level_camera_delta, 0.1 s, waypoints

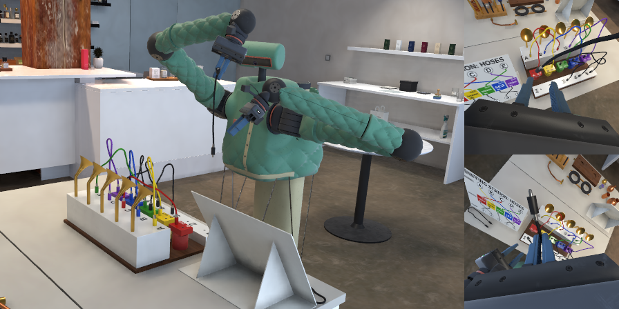R -38 160 1694, -36 86 -37, -93 -36 7, 5. L 22 354 1730, -67 70 -22, -23 9 97, 34. Base. Camera 780, 2 25 97, 100 -6 0

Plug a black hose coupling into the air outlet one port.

R500500500500500500495 L491521490485510508500 B500500501
